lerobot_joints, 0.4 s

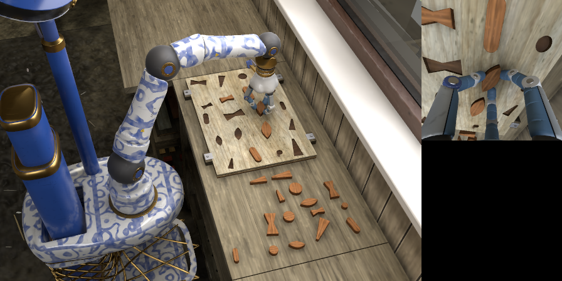R joints -37 26 -30 80 13 78 23, 532 139 836, 0 0 -100, 96 -27 0, 31, tips 0 -22 147, 21 12 147, -21 12 147. Torso joints 273. Base. Camera 90 -921 1943, 16 64 -75, 97 -25 0
{"j1.pos": -36.7, "j2.pos": 26.0, "j3.pos": -29.6, "j4.pos": 79.7, "j5.pos": 13.1, "j6.pos": 77.7, "j7.pos": 22.5, "grip.pos": 22, "thumb_x.pos": 0.0, "thumb_y.pos": -21.7, "thumb_z.pos": 146.8, "index_x.pos": 21.2, "index_y.pos": 12.5, "index_z.pos": 147.2, "middle_x.pos": -21.2, "middle_y.pos": 12.3, "middle_z.pos": 147.2, "t1.pos": 273.3, "forward.pos": 0.0, "left.pos": 0.0, "turn_left.pos": 0.0}

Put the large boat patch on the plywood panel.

{"j1.pos": -36.8, "j2.pos": 26.0, "j3.pos": -29.4, "j4.pos": 80.4, "j5.pos": 13.0, "j6.pos": 77.0, "j7.pos": 22.6, "grip.pos": 22, "thumb_x.pos": 0.0, "thumb_y.pos": -21.8, "thumb_z.pos": 147.1, "index_x.pos": 22.0, "index_y.pos": 12.8, "index_z.pos": 146.9, "middle_x.pos": -21.8, "middle_y.pos": 12.3, "middle_z.pos": 146.8, "t1.pos": 273.1, "forward.pos": -0.1, "left.pos": 0.1, "turn_left.pos": 0.0}
